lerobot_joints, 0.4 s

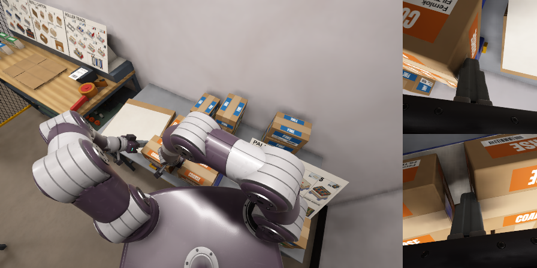R joints -57 28 51 80 -52 18 135, 324 122 186, 29 0 -96, 45 88 14, 0. L joints 40 27 69 64 68 49 -136, 419 289 186, 41 -57 -71, 64 73 -22, 0. Torso joints 779. Base. Head 0 58. Camera 11 3 940, 53 0 -85, 0 -100 0
{"right_j1.pos": -57.4, "right_j2.pos": 27.6, "right_j3.pos": 51.1, "right_j4.pos": 80.1, "right_j5.pos": -51.8, "right_j6.pos": 18.2, "right_j7.pos": 135.0, "right_grip.pos": 0, "left_j1.pos": 40.2, "left_j2.pos": 27.4, "left_j3.pos": 69.1, "left_j4.pos": 64.1, "left_j5.pos": 67.6, "left_j6.pos": 49.2, "left_j7.pos": -136.1, "left_grip.pos": 0, "t1.pos": 778.6, "forward.pos": 0.0, "left.pos": 0.0, "turn_left.pos": 0.0, "pan.pos": 0.0, "tilt.pos": 58.1}

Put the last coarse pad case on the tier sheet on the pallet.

{"right_j1.pos": -56.5, "right_j2.pos": 26.6, "right_j3.pos": 52.7, "right_j4.pos": 78.7, "right_j5.pos": -54.5, "right_j6.pos": 17.0, "right_j7.pos": 135.9, "right_grip.pos": 0, "left_j1.pos": 39.5, "left_j2.pos": 28.3, "left_j3.pos": 69.6, "left_j4.pos": 63.8, "left_j5.pos": 68.3, "left_j6.pos": 49.4, "left_j7.pos": -136.2, "left_grip.pos": 0, "t1.pos": 778.6, "forward.pos": 0.0, "left.pos": 0.0, "turn_left.pos": 0.0, "pan.pos": -0.2, "tilt.pos": 58.0}
